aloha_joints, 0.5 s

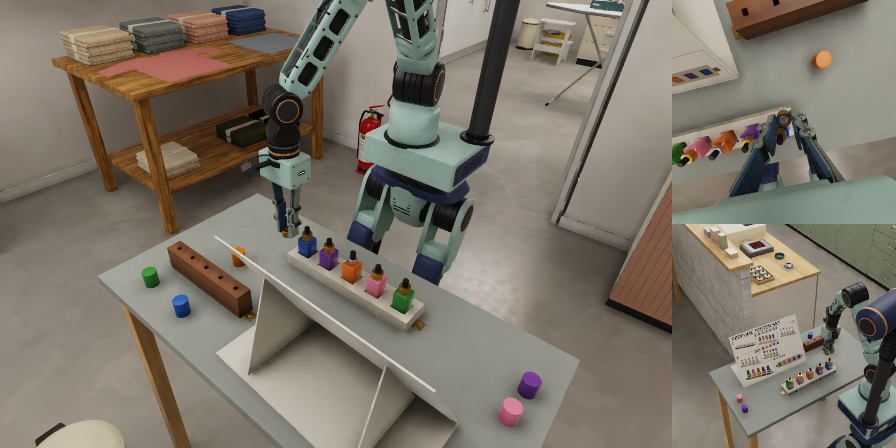R joints -13 29 -24 119 20 36 -26, 445 -55 121, 1 0 -100, 1 -100 0, 23. Torso joints 410. Base. Camera 994 540 701, -63 -52 -58, -65 76 2
[-0.224, 0.499, -0.421, 2.081, 0.348, 0.620, -0.446, 0.17, 0.410, 0.000, 0.000, 0.000]

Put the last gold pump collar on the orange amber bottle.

[-0.565, 0.384, -0.466, 2.174, 0.298, 0.639, -0.122, 0.09, 0.410, 0.000, 0.000, 0.000]
